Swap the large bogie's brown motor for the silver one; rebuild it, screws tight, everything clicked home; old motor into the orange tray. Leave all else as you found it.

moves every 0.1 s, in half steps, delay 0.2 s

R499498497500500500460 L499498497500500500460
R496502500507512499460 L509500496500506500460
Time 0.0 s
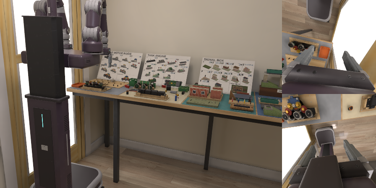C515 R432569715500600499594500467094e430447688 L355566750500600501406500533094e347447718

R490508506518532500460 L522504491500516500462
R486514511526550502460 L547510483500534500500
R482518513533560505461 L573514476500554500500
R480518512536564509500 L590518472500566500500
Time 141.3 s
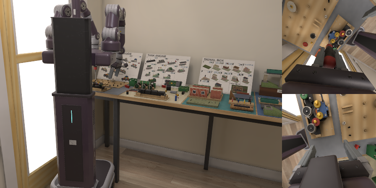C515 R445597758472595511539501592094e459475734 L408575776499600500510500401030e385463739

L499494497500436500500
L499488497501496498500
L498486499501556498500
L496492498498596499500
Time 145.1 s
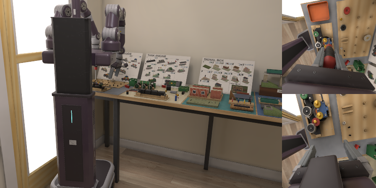C515 R445597758472595511539501592094e459475734 L409575776500600500557500582030e386464739

L495504502502378501500
L496504500501378503500
L494504499501378503500
L494504499501380503500
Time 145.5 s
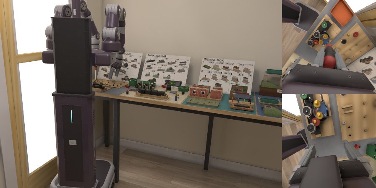C515 R445598758472595511539501592094e459475734 L409575777501600500473500596030e385464739

L494504499501380503500
L493504496501378503500
L493504496501378503500
L494504495499378502500
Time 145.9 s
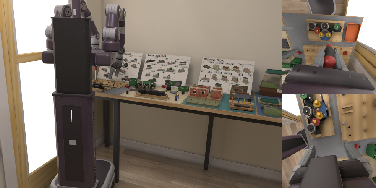C515 R445598758472595511539501592094e459475734 L408575777500600500409500541030e386464739

L496504496499378502500
L496504494499378502500
L496504494500378500500
L496504494500380500500
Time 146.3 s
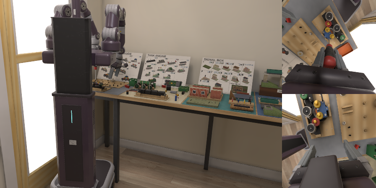C515 R445598758472595511539501592094e459475734 L408575777500600500411500455030e385464739

L498504495500380500500
L498504495500378500500
L498504495500378500500
L500504496500378500500
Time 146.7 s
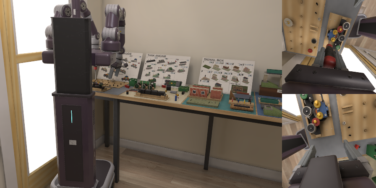C515 R445597758472595511539501592094e459475734 L408575776499600500478500403030e385463739

L500502496500388500500
L500494496501438498500
L499488497501496498500
L498486499500554500500
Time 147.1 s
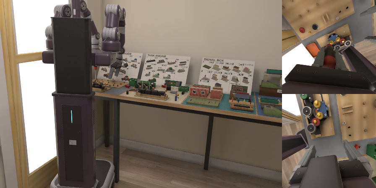C515 R445598758472595511539501592094e459475734 L408575776499600499559500419030e385463739

L498492499498596499500
L498498499498614499500
L497498501499616497500
L497498501501618498500
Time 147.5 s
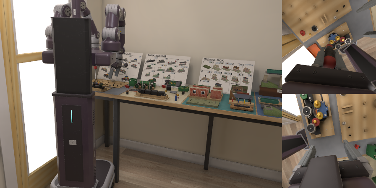C515 R445597758472595511539501592094e459475734 L408573776500600499533500406030e385462738

L497498501501618498500
L498498499500618500500
L500498500498618499500
L500498500498618499500
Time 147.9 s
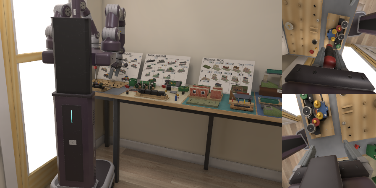C515 R445598758472595511539501592094e459475734 L407573776500600500450500414030e385462738

L500498500500618500500
L501498498500618500500
L501498498500618500500
L501498498499618497500
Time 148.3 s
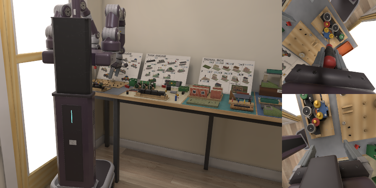C515 R445598758472595511539501592094e459475734 L408573777500600500402500482030e385462739

L501498498499618497500
L501498498500618500500
L501498498500618500500
L500498496500618500500
